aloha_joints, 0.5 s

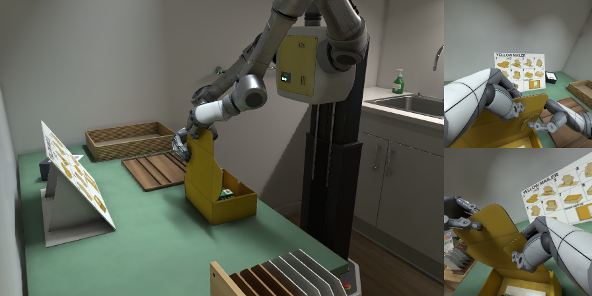R joints 36 37 -67 105 -13 -26 137, 596 60 976, 6 90 -42, 100 -4 5, 3, tips 18 43 129, 21 62 132, 6 63 132, -11 66 131. L joints 119 51 -141 125 153 32 22, 602 106 1072, 1 -67 -74, -100 6 -6, 0, tips 17 -42 133, 24 -55 135, 7 -55 134, -11 -54 131. Torso joints 800. Base. Camera 1070 1127 1396, -46 -83 -33, -88 48 0
[2.081, 0.887, -2.467, 2.182, 2.679, 0.560, 0.382, 0.00, 0.017, -0.042, 0.133, 0.024, -0.055, 0.135, 0.007, -0.055, 0.134, -0.011, -0.054, 0.131, 0.629, 0.641, -1.172, 1.834, -0.232, -0.450, 2.392, 0.03, 0.018, 0.043, 0.129, 0.021, 0.062, 0.132, 0.006, 0.063, 0.132, -0.011, 0.066, 0.131, 0.800, 0.000, 0.000, 0.000]

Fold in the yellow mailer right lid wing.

[2.067, 0.875, -2.467, 2.176, 2.682, 0.562, 0.381, 0.00, 0.022, -0.080, 0.112, 0.020, -0.033, 0.123, 0.006, -0.045, 0.129, -0.011, -0.050, 0.129, 0.633, 0.636, -1.174, 1.827, -0.229, -0.448, 2.390, 0.00, 0.016, 0.068, 0.118, 0.021, 0.037, 0.123, 0.005, 0.048, 0.128, -0.011, 0.053, 0.129, 0.799, 0.000, 0.000, 0.000]
